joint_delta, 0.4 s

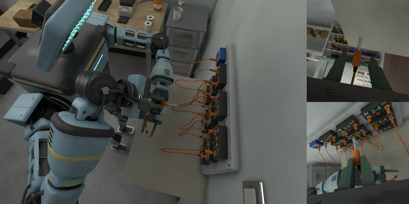R joints 120 48 -65 118 90 -87 83, 422 -148 486, 63 34 -70, 1 -90 -43, 12. L joints 90 15 -101 96 107 -31 146, 368 -145 117, -15 -76 -63, 98 -17 -3, 43. Torso joints 512. Base. Camera 449 -366 896, -10 46 -88, 98 22 0

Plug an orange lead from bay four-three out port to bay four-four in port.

R500500500500500500500488 L500500500500500500500459 B500500500
